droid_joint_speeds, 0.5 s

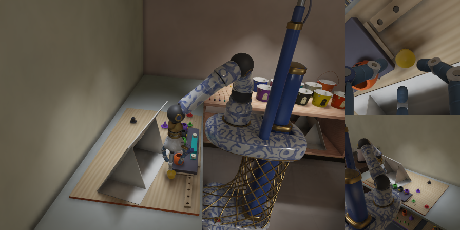R joints -78 46 -40 98 36 50 -3, 373 373 93, 0 -1 -100, 90 44 -1, 50, tips 0 -34 146, 28 16 146, -29 16 146. Torso joints 556. Base. Camera 309 1219 787, 8 -88 -47, -99 -12 6

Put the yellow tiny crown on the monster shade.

[0.03, 0.06, 0.04, -0.02, 0.03, -0.04, -0.01, 0.64, 0.000, 0.000, 0.002, 0.005, 0.004, 0.000, -0.004, 0.004, 0.000, 0.000, 0.000, 0.000, 0.000]
